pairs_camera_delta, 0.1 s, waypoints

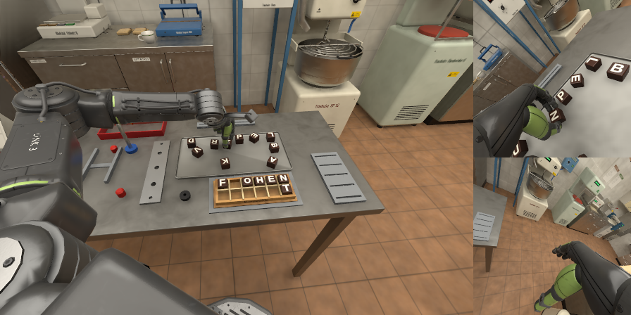R 533 45 145, 0 69 73, 45 -65 62, 96, tips 15 -12 123, 21 106 124, 4 106 125, -13 107 122, -28 104 102. L -31 -59 678, 0 69 73, -18 72 -67, 26, tips 15 -25 125, 24 -66 126, 6 -66 126, -10 -40 66, -22 -39 59. Base. Head 27 47. Camera 485, 0 -69 -73

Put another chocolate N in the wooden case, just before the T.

R: position x=+0 y=+0 z=+0 rotation rx=+0.0 ry=+0.0 rz=-0.1 | L: position x=-1 y=-1 z=+0 grip=-16 thumb thumb_x=+1 thumb_y=-8 thumb_z=-2 index index_x=-1 index_y=+2 index_z=-1 middle middle_x=+0 middle_y=+1 middle_z=-1 ring ring_x=+0 ring_y=+0 ring_z=-3 little little_x=+1 little_y=+0 little_z=-3 | base forward=+0 left=+0 turn_left=+0.0 | head pan=-0.3 tilt=+0.0
